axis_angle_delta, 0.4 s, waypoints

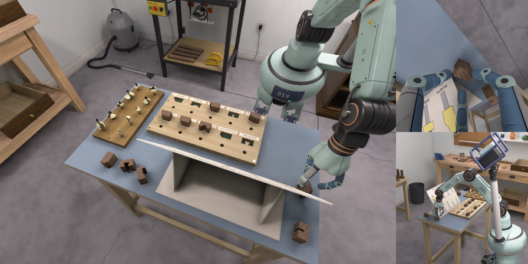R 560 82 52, 16 -2 -99, 95 29 14, 43, tips 0 -29 147, 25 15 147, -26 15 147. Base. Camera 912 -146 612, -57 -23 -79, -36 93 -1

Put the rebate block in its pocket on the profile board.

position: 0.0 0.0 -3.1; rotation: -0.21 -0.75 0.63 0.8; gripper: 4.3; thumb: 0.0 0.0 0.0; index: 0.0 0.0 0.0; middle: 0.0 0.0 0.0
base: 0.0 0.0 0.0
